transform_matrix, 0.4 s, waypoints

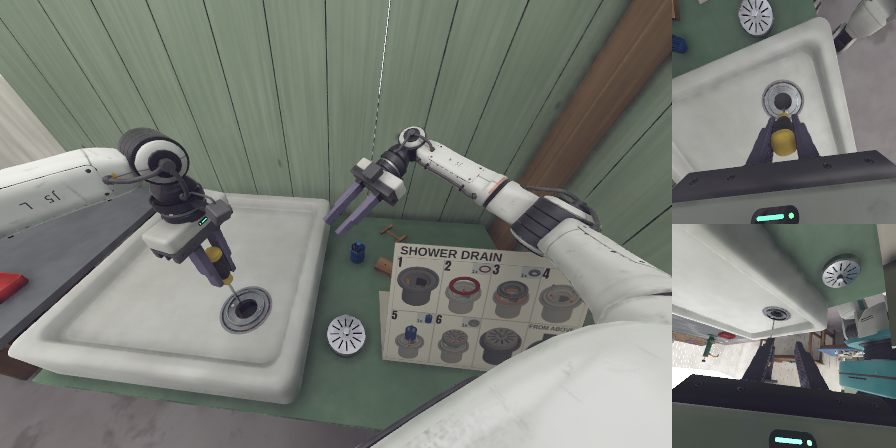R 500 -194 271, -14 83 -55, -98 -19 -3, 40. L 498 65 234, 0 0 -100, -74 67 0, 29. Base. Head -25 42. Camera 146 -34 623, 68 -31 -67, -42 -91 0
right matrix: 0.124 -0.982 -0.141 0.500 -0.533 -0.186 0.826 -0.194 -0.837 -0.027 -0.546 0.271; gripper: 0.040
left matrix: -0.672 -0.741 0.003 0.498 -0.741 0.672 -0.004 0.065 0.001 -0.005 -1.000 0.234; gripper: 0.029
base: 0.000 0.000 0.000
head: -0.429 0.734

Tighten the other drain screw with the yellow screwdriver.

right matrix: 0.123 -0.982 -0.141 0.499 -0.532 -0.185 0.826 -0.194 -0.838 -0.027 -0.545 0.271
left matrix: -0.063 -0.998 0.003 0.509 -0.998 0.063 0.004 0.084 -0.004 -0.003 -1.000 0.232; gripper: 0.000
head: -0.426 0.733
